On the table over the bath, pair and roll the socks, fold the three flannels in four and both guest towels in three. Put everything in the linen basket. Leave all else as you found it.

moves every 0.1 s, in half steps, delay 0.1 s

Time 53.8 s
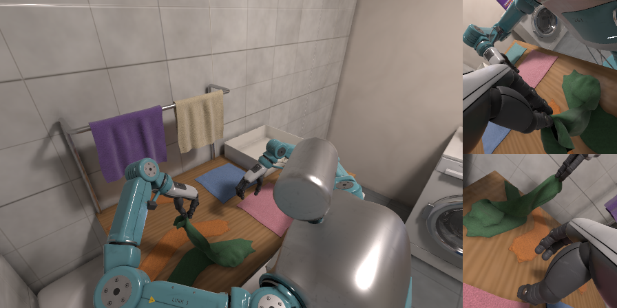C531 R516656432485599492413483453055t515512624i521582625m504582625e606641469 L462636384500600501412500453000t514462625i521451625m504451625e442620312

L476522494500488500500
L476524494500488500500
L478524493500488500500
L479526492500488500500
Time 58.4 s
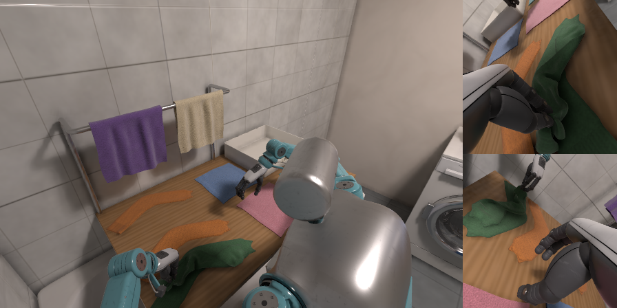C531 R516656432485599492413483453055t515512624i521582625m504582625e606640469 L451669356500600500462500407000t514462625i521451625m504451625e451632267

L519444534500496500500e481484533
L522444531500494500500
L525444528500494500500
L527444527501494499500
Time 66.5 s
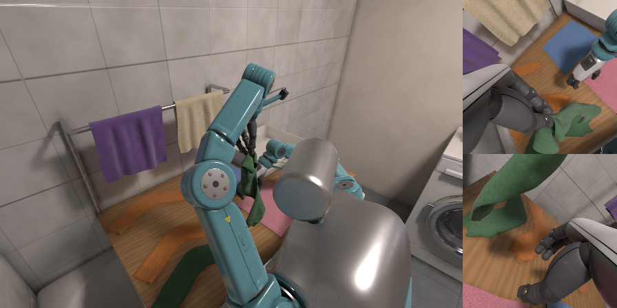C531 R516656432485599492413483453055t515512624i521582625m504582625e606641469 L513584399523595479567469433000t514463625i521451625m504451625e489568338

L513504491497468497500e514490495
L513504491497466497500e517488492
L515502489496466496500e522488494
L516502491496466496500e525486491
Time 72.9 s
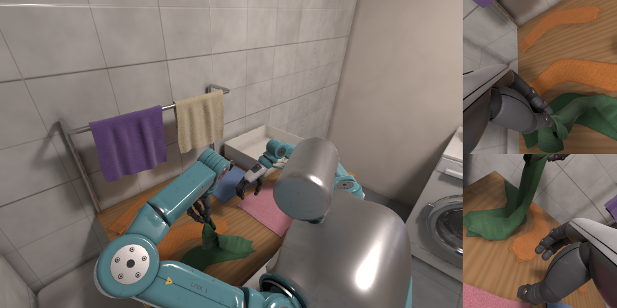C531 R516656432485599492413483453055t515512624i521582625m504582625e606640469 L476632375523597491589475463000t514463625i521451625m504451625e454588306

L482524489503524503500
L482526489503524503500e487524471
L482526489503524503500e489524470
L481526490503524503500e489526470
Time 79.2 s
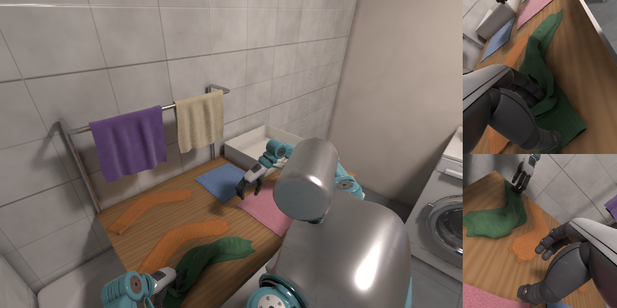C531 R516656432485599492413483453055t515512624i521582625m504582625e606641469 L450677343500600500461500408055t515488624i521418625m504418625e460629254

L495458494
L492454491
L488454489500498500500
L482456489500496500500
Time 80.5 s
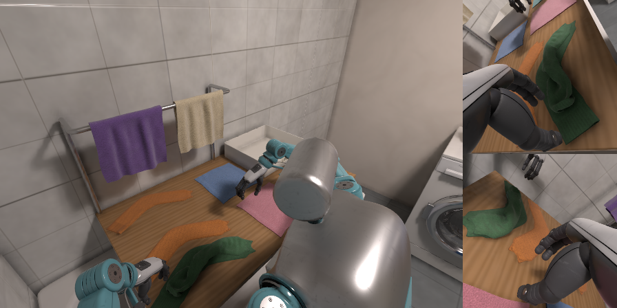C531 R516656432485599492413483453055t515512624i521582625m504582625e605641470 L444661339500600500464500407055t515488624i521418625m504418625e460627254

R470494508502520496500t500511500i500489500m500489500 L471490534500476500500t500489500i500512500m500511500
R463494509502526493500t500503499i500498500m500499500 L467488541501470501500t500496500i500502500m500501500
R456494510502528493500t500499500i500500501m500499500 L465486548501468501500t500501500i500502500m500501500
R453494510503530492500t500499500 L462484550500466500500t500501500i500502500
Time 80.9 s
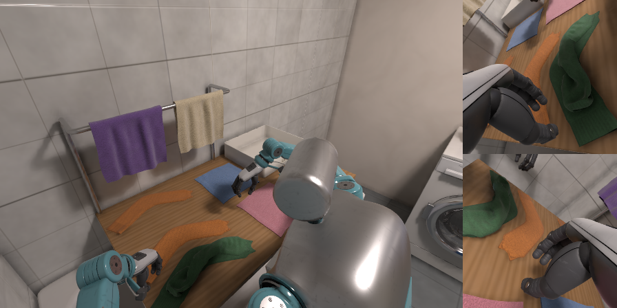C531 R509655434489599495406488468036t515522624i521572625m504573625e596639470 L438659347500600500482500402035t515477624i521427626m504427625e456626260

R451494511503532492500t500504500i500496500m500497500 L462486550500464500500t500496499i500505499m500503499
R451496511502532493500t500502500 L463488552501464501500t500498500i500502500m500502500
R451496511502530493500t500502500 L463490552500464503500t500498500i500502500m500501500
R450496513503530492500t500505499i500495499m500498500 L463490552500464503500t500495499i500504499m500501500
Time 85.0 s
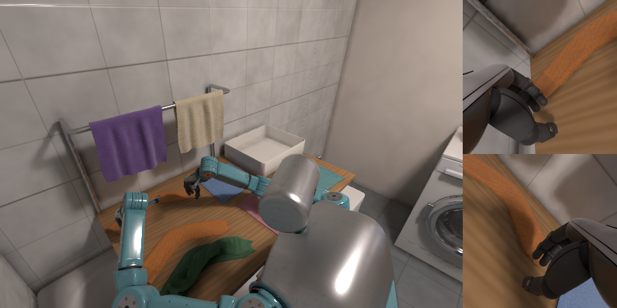C531 R453670449499600502429498571029t515525624i521570625m504569625e533658447 L400670401499600501587502450030t515476624i521431625m504431625e438654325

R476510519504518504500e492480497 L469512525504492504500
R476514519505520503500e488484489 L470514524504492504500
R476516519505518503500 L470516524503494506500
R476518519503514503500 L470518524503494506500
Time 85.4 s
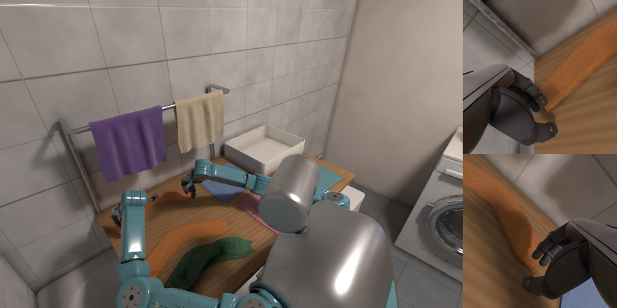C531 R448673453498600505440494580029t515525624i521570625m504569625e530655444 L393673407495600503589506455030t515476624i521431625m504431625e440653331

R478520517503510503500e491490487 L472522523
R479524516e495488494 L473526518501498501500
R481528515e499490499 L478528517
R488532511e500496503 L485532513
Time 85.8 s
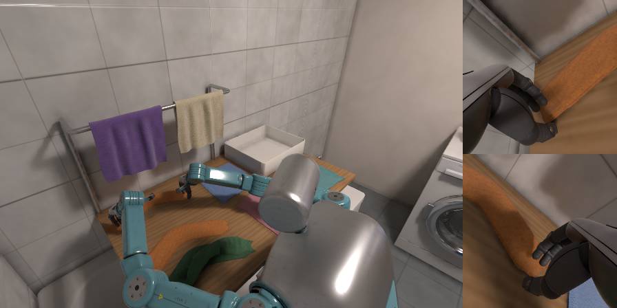C531 R444677457497600507445492583029t515525624i521570625m504569625e529652442 L387677411494600503590507457030t515476624i521431625m504431625e442654336

R494530505e504504504 L491530505
R499524501 L497524500
R500518500 L500518500
hold
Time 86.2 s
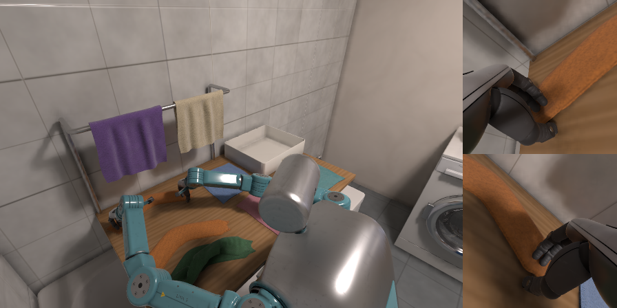C531 R442683458496600507445492583030t515525624i521570625m504569625e529653443 L386683412493600504590508457030t515476624i521431625m504431625e442656336

hold
R500510503t500498501 Lt501501501
hold
Rt500500501i500499500m500498500 Lt501499500i500502500m500502500
Rt500504500i500496500m500496500 L499510501t500496500i500504500m500504500
Rm500496500 Lm500504500
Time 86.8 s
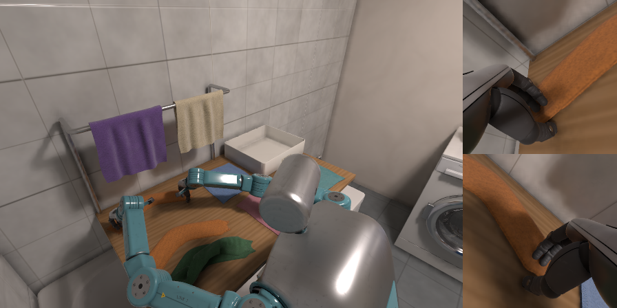C531 R443683458496600507445492583028t515526624i521569625m504568625e529653443 L386683412493600504590508457028t515475624i521432625m504432625e442656337

Rt500505500i500496500m500495500 Li500504500m500504500
Ri500496500m500495500 Lt501495500i500504500m500504500
Rt500505500i500496500m500495500 Li500504500m500504500
Rt500506499i500496500m500495500 Lt501494500i500504500m500504500
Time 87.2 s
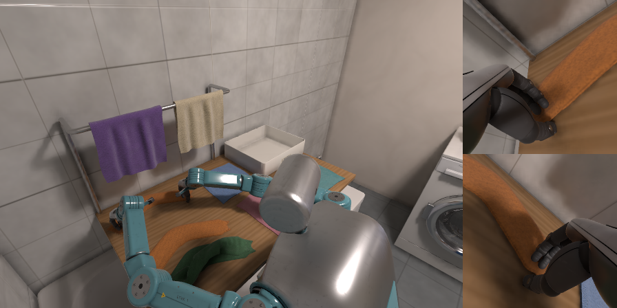C531 R443682457496600506445492583020t515527625i521564625m504562625e529653443 L386683412493600504590508457021t515473625i521437625m504437625e442656337

Rt500507499i500496500m500495500 Lt500494500i500504500m500505500
Ri500496500m500495500 Lt500494500i500504500m500505500
Rt500505500i500496500m500495500 Lt500493499i500504500m500505500
Rt500505500i500496500m500495500 Lt501492499i500505500m500505500
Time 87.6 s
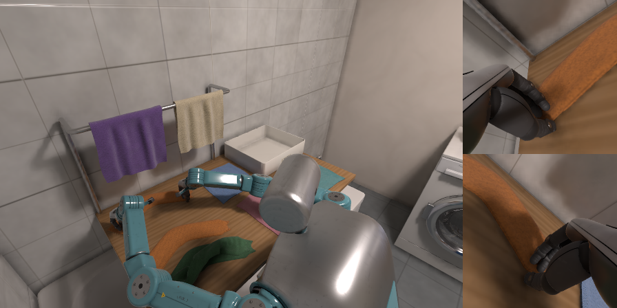C531 R443683458496600506445492583010t515532624i521559625m504556625e529653443 L386683412493600504590508457012t514470625i521442625m504443625e442656337

Rt500505500i500496500m500495500 Lt501493499i500505500m500505500
R498510504t500507500i500496500m500495500 Lt500494500i500505500m500505500
Rt500507500i500495500m500495500 Lt500495500i500505500m500505500
Rt500507499i500495500 Lt500495500i500505499m500505500
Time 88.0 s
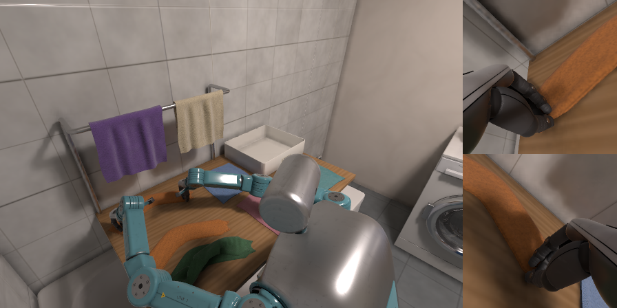C531 R443683458496600507445492583001t515535625i521554625m504550626e529653443 L386683413493600504590508457000t515463625i521448626m504449625e442656337

Rt500509499i500495499 Lt500493500i500505499m500504500
Rt500508499i500495499 Lt500492500
Rt500507499 Lt500491499
Ri499499499m500498499 Lt501493497m500503498
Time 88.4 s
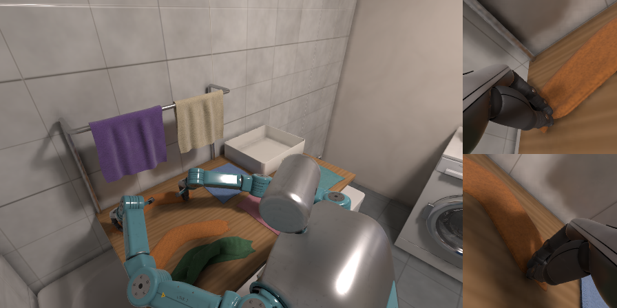C531 R442683458496600507445492583000t515540626i522550626m504548626e529653443 L386682413493600504590508457000t515461626i521451625m504452626e442656337

Rt501509497i499496498m500497498 Lt501488496i499506498m500504498
Rt501513496i499493498m500496498 Lt501486495i499508497m501504498
hold
hold
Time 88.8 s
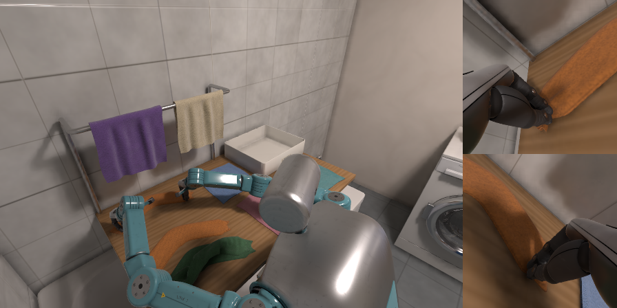C531 R442683458496600507445492583000t515541625i522549625m504547625e529653443 L386683413493600504590508457000t514458625i522451625m504454625e442656337

hold
R500510503
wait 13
R500504503 L499504499
R501498501 L499498499
R501490499 L500490497
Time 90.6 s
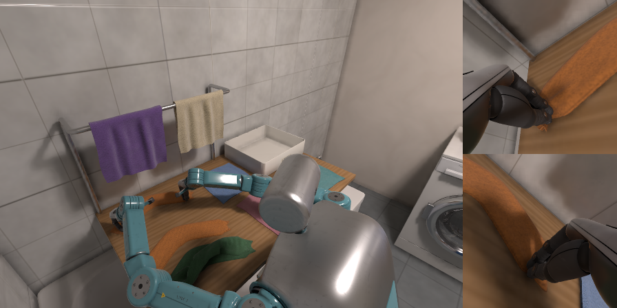C531 R442683458496600507445492583000t515542625i522549625m504547625e529653443 L386683413493600504590508457000t514458625i522451625m505454625e442656336

R504480496 L504480496
R505476493 L507476493
R507476493 L509476492
R510478491 L509478492
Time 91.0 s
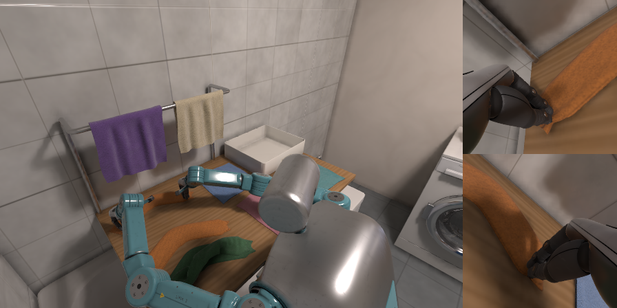C531 R443678457496600507445492583000t515542625i522550625m504547625e529652443 L387679411493600504590508457000t515458625i522451625m505454625e441654335

R512480489t501501499i499501500m500504500 L512480489
R513482491 L513482488
R513484488 L513484488t501499499i499499500m499496500
R513486488t501505499i500497499m500500499 L513486488
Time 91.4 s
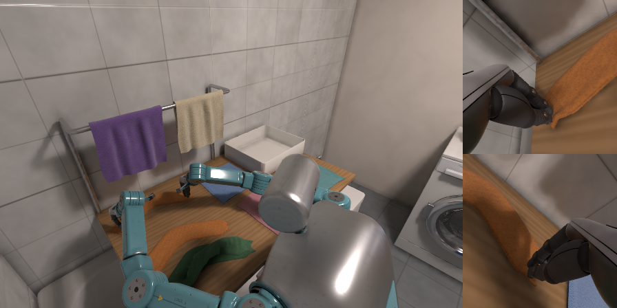C531 R446674455496600507445492583000t515541625i521552626m504550625e530651445 L390674409493600504590508457000t515458625i522451625m505454625e440654333

R512488489i500496499 L512488489i499499500
R509492492 L509494492t501496499i500499500
R507496493i499497499m500499500 L506496495i500499500
Rt501503499
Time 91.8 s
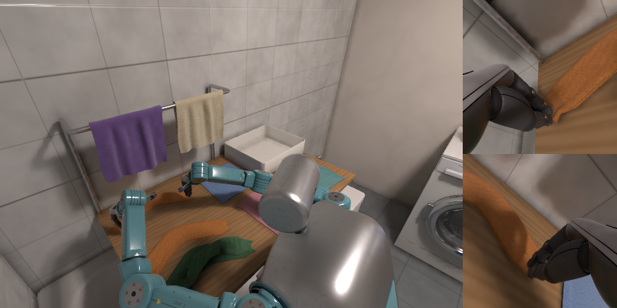C531 R448672452496600507445492583000t515542625i522551626m504550625e531651446 L392672407493600504590508457000t514460625i521451625m504450625e440654331

Lt501496499
hold
Li501498500
Rt501504499 Lt501497499
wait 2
R496500504t501503499i500498499 L497500503
R491500508499502499500t500498499i500503500m500505500 L493502507t501502500i501491502m500495501
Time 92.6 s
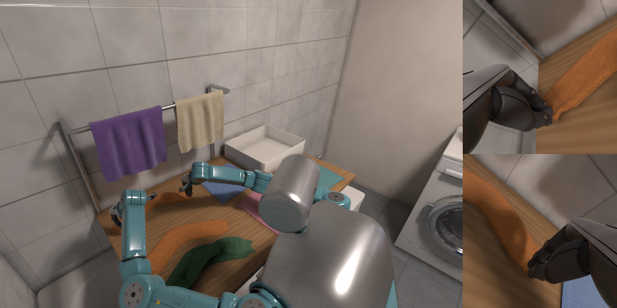C531 R449672452496600507445492583000t515542625i521551626m504550625e531650446 L392672407493600504590508457000t513460625i522452625m504450625e440653331

R487502509t500486500i501515501m500511500 L489502512499502499500t501514500i501481502m500489500
R484504512497504500500t501476500i501520501m500521501 L486504515497502497500t501523499i501474501m500480500
R482504516496504498500t501478500i500520500m500522501e491482487 L483504517497502497500t501521499i499477499m500478500
R482506516i499513499m500516500e489478488 L481504517500502497500i499486498
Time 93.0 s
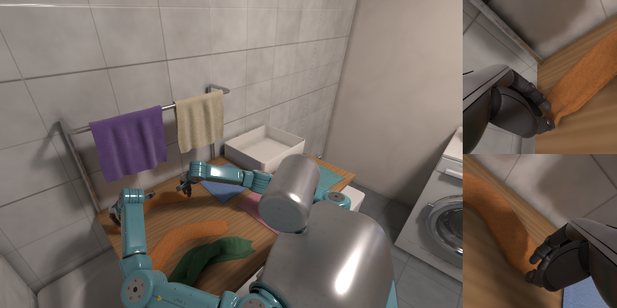C531 R446672454498600505446494584027t515525625i522568627m504566626e529648443 L390672410495600502590506456028t514476625i522431627m504434625e441651336

R482508516499504499500e489480485 L482506516500502497500
R481508515497504500500e488482481 L482508516499502499500
R481508515497502500500e487484479 L482510516499502499500t501500500i500501500
R484510515499502499500e488486478 L485510516499502499500t500499500
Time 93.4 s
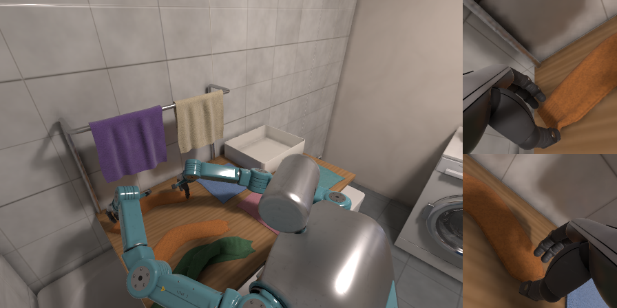C531 R442674458499600503448497586046t515516625i521577626m504577625e526644439 L386674413497600501589503455047t515484624i521422625m504423626e443648342

R485514513e487488479 L484512515
R484512512e490490480 L485514513
R485514511e490494480 L488514513
R487518509e491496481 L489516512
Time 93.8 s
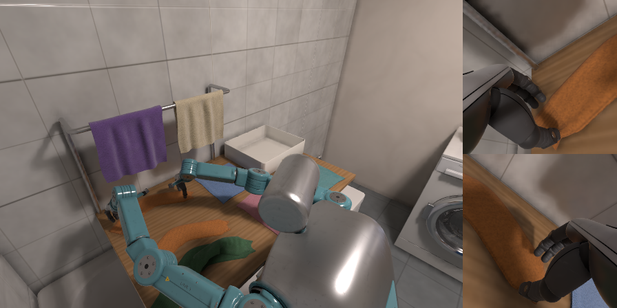C531 R438676461500600502449498586046t515516625i521577626m504577625e523641434 L383676416498600501589502454045t515483624i521423625m504423626e446646347

R491520508e495502488 L493520507
R496522504e499506499 L497524503
R499522501e501508501 L499524501
R500520500e503508506 L499520501
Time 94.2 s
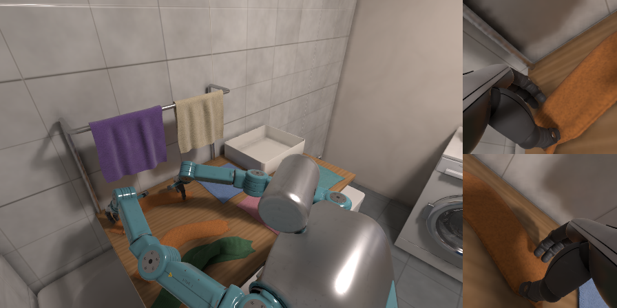C531 R437681462500600503449498586046t515516625i521577626m504577625e523642433 L381681417498600501589502454045t515483624i521423625m504423626e447647349

R501514501e503504506 L500514500
R501510501e503502506 L500510500
R500508500 L499508499
Rt499500500
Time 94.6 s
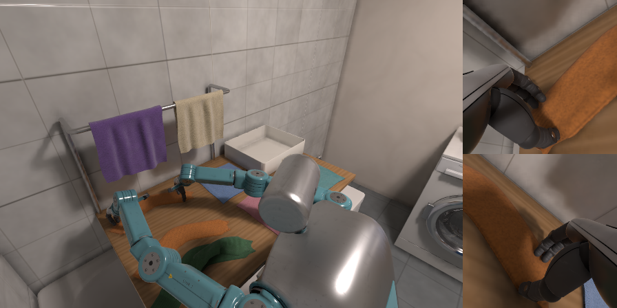C531 R437683462499600503449497586046t516516624i521577626m504577625e523642433 L381683418498600501589503454045t515483624i521423625m504423626e447648348

Lt501501501
R499508501
L499508501
Ri500500499m501500500 Lt500502500
Rt499503500i500497500m501497500 Lt500498500i500503500m500503500
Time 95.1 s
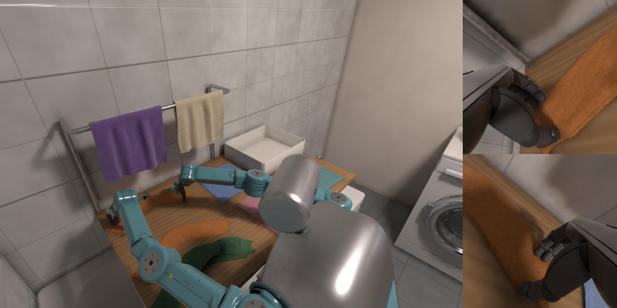C531 R437683462499600502449498586046t516516624i521577625m504578625e523642433 L381683417498600501589502454045t515483625i521423625m504423626e447648349

Rt499505500i500495500m500495500 Lt500495500i500505500m500505500
Rm500495500 Li500505500m500506500
Rt500505500i500495500m500495500 Lt500495500i500505500m500506500
Rt500505500i500495500m500495500 Lt501495500i500505500m500506500
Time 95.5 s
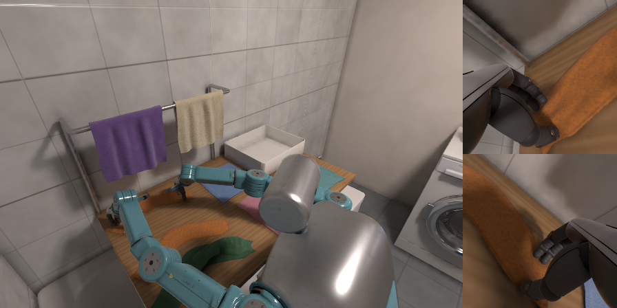C531 R437683462499600502449498586038t515519624i521572625m504572625e523642433 L382683418498600501589502454036t515480625i521429625m504429626e447648349

Ri500495500m500495500 Lt501495500i500505500m500506500
Rt500505500i500494500m500495500 Lt501495500i500505500m500506500
Rt500505500i500495500m500495500 Lt500494500i500505500m500506500
Rt500506500i500494500m500495500 Lt500494500i500505500m500506500
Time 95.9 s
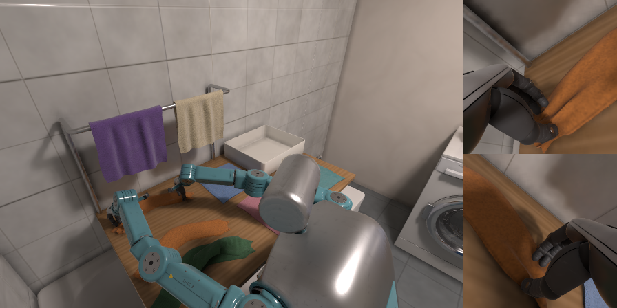C531 R437683462499600502449498586028t515523625i521565626m504566625e523642433 L382683418498600501589502454025t515476625i521435625m504437626e447648349

Rt500506500i500494500m500495500 Lt500494500i500505500m500506500
Rt500506500i500494500m500495500 Lt500493500i500505500m500506500
Rt500506500i500494500m500495500 Lt500493500i500505500m500506500
Rt501506500i500494500m500495500 Lt500493500i500506500m500506500
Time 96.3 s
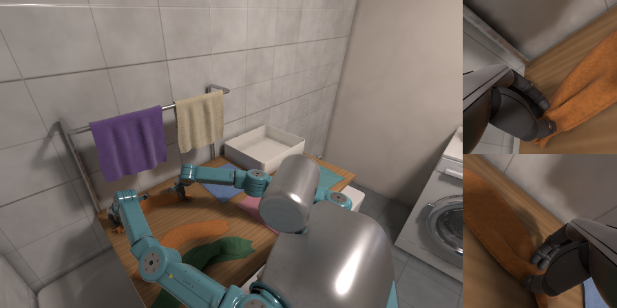C531 R437683462499600503449497586016t514528625i521559626m504559625e523642433 L382683418498600501589503454012t515470625i521441626m504444626e447648349

Rt501507500i500493500m500495500 Lt501492499i500506500m500506499
Rt501507500i500493500m500495500 Lt501492499i500506499m500507499
Rt500507500i500492499m500495500 Lt501492499i500507499m500506499
Rt500507499i500493498m500494500 Lt500498499
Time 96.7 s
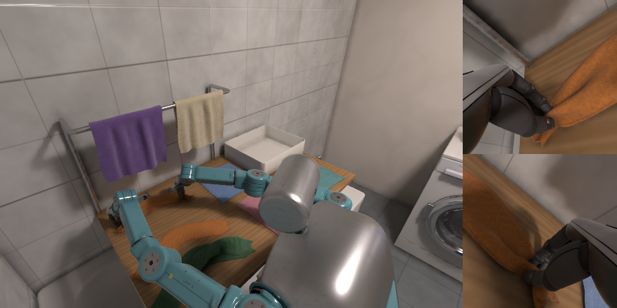C531 R437683462499600503449497586003t515535625i521551626m504553626e523642433 L382683418498600501589503454003t515466625i522447626m503450626e447648349

Rm500495499 Li499506499m501502499
Ri500498499m500499499 Lt501492498i499503498m501503498
Rt501510497i499495498m500498498 Lt501488497i499505498m501504498
Rt501514496i499493497m500497498 Lt501484496i499506497m501506498
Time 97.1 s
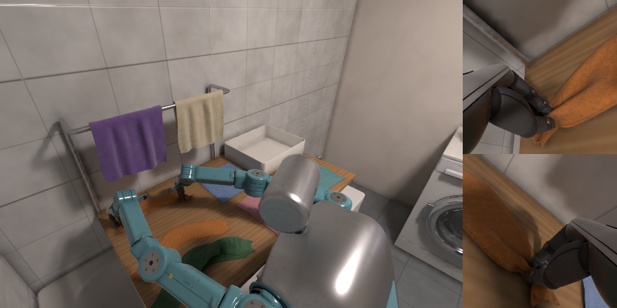C531 R437683462499600503449497586000t515535625i521549625m504551625e523642433 L381683418497600501589503454002t515467625i521450625m504450626e447648349

Rt502516495i499492497m500496498 Li499506497
Lt501483495m500506497
hold
Re503496503 Li500506497m500506497
hold
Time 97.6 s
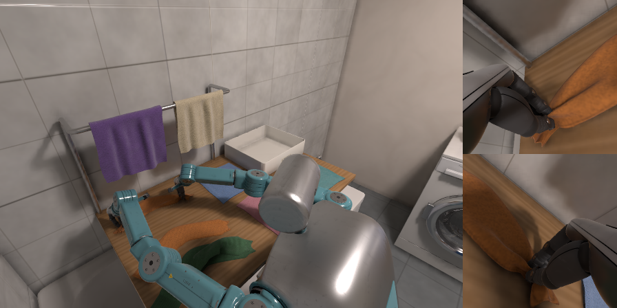C531 R437683462499600503449497586000t515535625i521549625m504550625e523642433 L381683418497600501589503454001t514467625i521451625m504451626e447648349

hold
hold
Lm501507497
hold
Li499507497
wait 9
R501500499 L501502499
R503492495 L506492495
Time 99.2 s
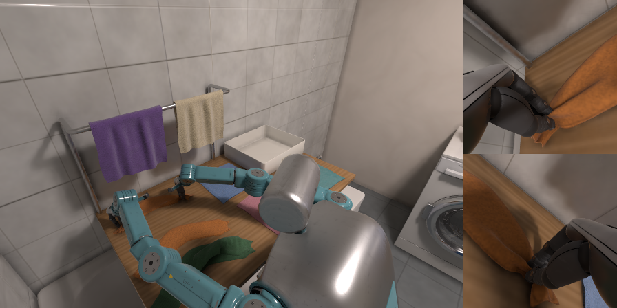C531 R437683462500600503449498586000t515535625i521549625m504550624e523641434 L381682418497600501589503454001t515467625i521451625m504451627e447648348

R503478489 L510480491
R509466484 L515468487t501482495
R515464481 L519464483
R518468478e517474522 L521466481
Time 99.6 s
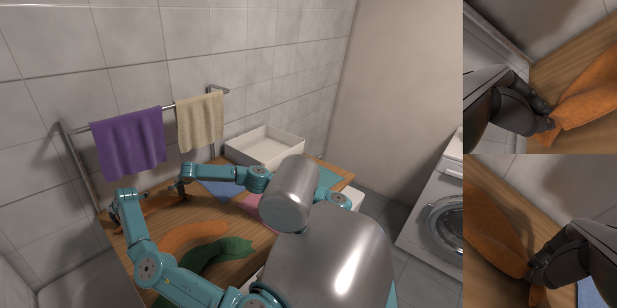C531 R439677459499600503449497586000t515535625i521549625m504550624e525639437 L385677415497600501589503454001t515467626i521451625m504451627e444649343

R521470476e519472524 L523470477
R525472475 L525472475
R527476473 L525478475
R526480472 L528482475e486502464
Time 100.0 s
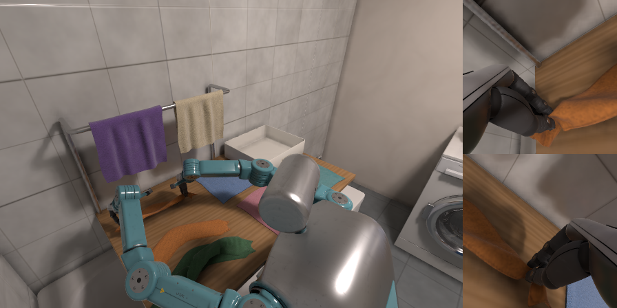C531 R444670453499600503449497586000t515535625i521549625m504550624e529634442 L390670410497600501589503454001t515467626i521451625m504451627e441650336

R526482469 L531482472
R527484468 L529484469
R530486468 L529486469
R529490469 L529490469
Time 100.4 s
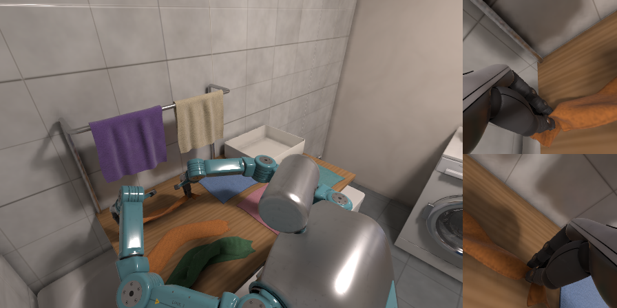C531 R450667446499600503449497586000t515535625i521549625m504550624e532633446 L396667403497600501589503454001t515467626i521451625m504451627e439651328

R526492472 L526492472
R521494473 L521496476
R517498480 L518496481
R512500487 L512498487
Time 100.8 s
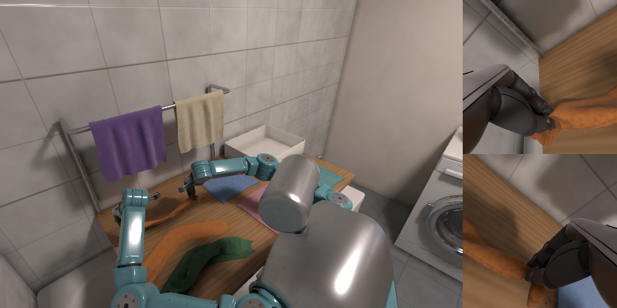C531 R455665440499600503449497586000t515535625i521549625m504550624e533632448 L401665398497600501589503454001t515467626i521451625m504451627e438653323

L507500493
R501500499
R500500500
hold
Re503494500 L499502501
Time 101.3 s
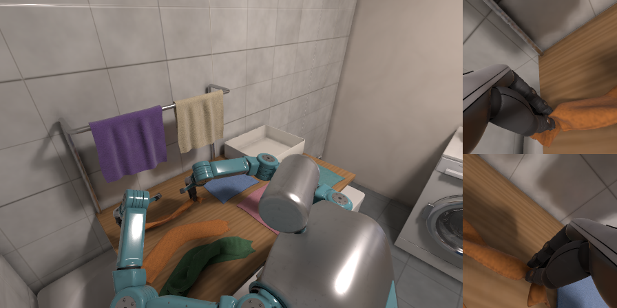C531 R456665440500600503449497586000t515535625i521549625m504550624e534632448 L402665397498600501589503454001t515467626i521451625m504451627e438653322

R500502500
Re503492497 Le503494495
R500504500e504492496 L500504500e507488493
R500502500e507488493 Le510484491
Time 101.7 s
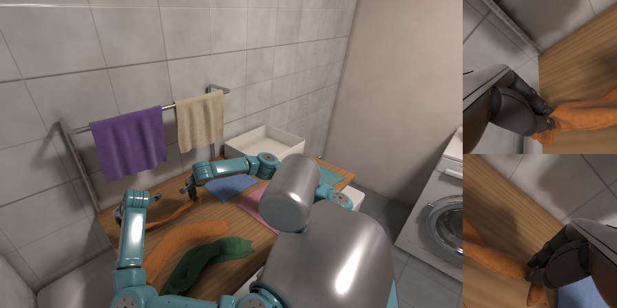C531 R456665440500600503449497586000t515535625i521549625m504550624e534631448 L402666397498600501589502454001t515467626i521451625m504451627e438651322

Re508486491 Le512484492
Re508484491 Le515482492
Re509482489 Le516478491
R500502500e509480486 Le516474491
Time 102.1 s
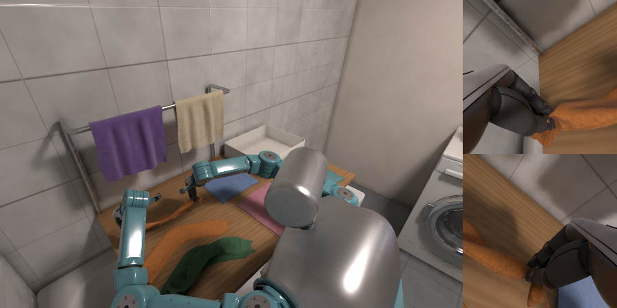C531 R456666440500600503449498586000t515535625i521549625m504550624e536627445 L402666397498600501589502454001t515467626i521451625m504451627e441647320

Re509478486 Le517474492
Re509478486 Le517474492
Re508480485 Le517474495
R500500500e508480485 Le517474495
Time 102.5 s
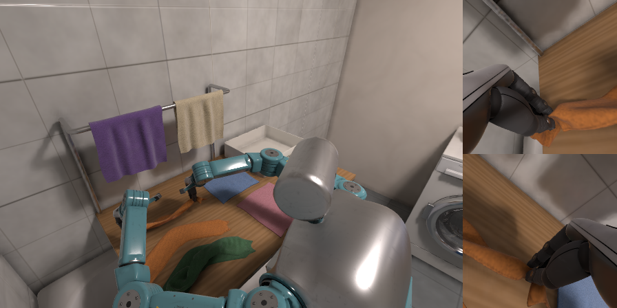C531 R455666440500600503449498586000t515535625i521549625m504550624e538622442 L402666397498600501589502454001t515467626i521451625m504451627e445641319

Re508478485 L500500500e517474495
Re508480485 L500498500e516476497
R500500500e505484488 Le513480496
Re505488490 Le510484496
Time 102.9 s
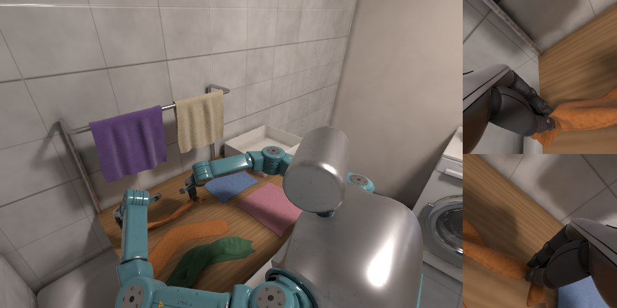C531 R455666440500600503449498586000t515535625i521549625m504550624e539618439 L402666397498600501589502454001t515467626i521451625m504451627e448636318

R500498500 L500500500
Re503494497 Le504494499
L500498500
hold
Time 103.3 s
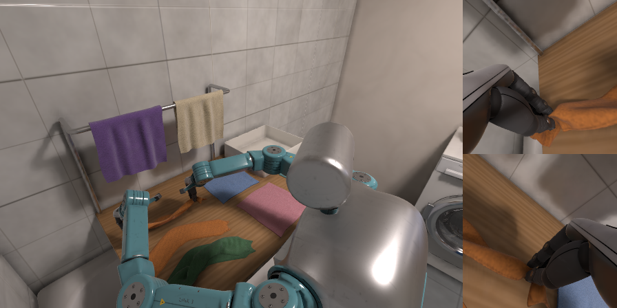C531 R455665440500600503449498586000t515535625i521549625m504550624e539617438 L402666397498600501589502454001t515467626i521451625m504451627e449634318

hold
hold
hold
hold
hold
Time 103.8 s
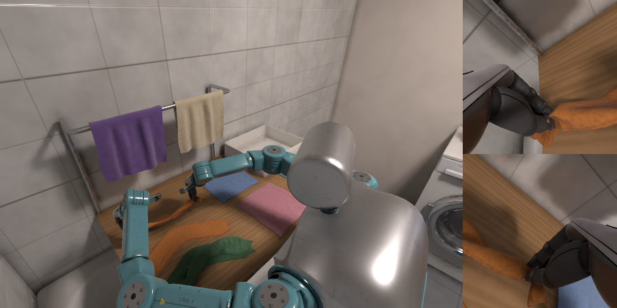C531 R456665440500600503449498586000t515535625i521549625m504550624e539617438 L402666397498600501589502454001t515467626i521451625m504451627e449634318

R502494496 L500494494
R503490489 L505490488
R507484481 L508484482
R511482477499500501500 L511482477
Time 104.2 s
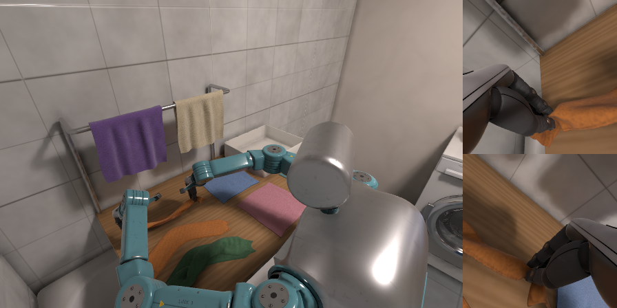C531 R456663437499600503449497586000t515535625i521549625m504550624e539616438 L403664395498600501589503454001t515467626i521451625m504451627e449634316

R513482475 L513482472
R514484474 L516486473
R519488473 L517488471
R523490474 L520490471
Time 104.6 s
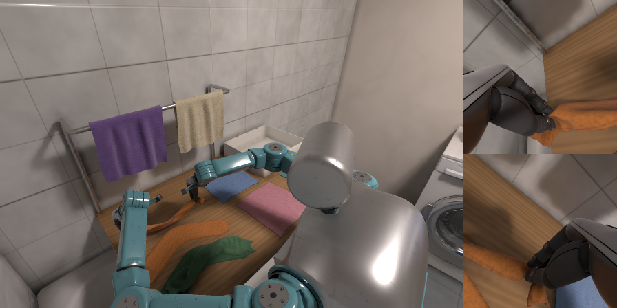C531 R459660432499600502449498586000t515535625i521549625m504550624e540614439 L406660389497600501589503454001t515467626i521451625m504451627e448634309

R524496476 L524494473
R525500475 L525500475
R527504476500500500500 L525506475
R525508477 L525508477501500499500
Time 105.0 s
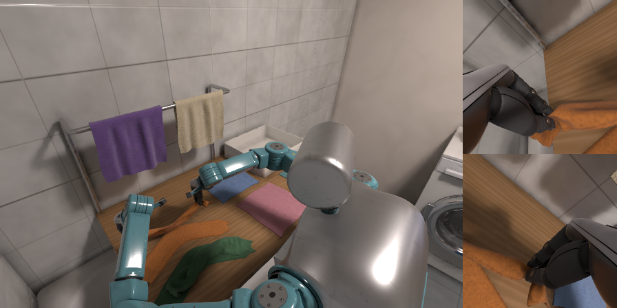C531 R465660426498600502449497586000t515535625i521549625m504550624e542615441 L411660383497600501589503454001t515467626i521451625m504451627e447636303

R525512477e507500507 L525510477
R525514477 L525512477
R525518480 L523518477
R521522481 L520524480
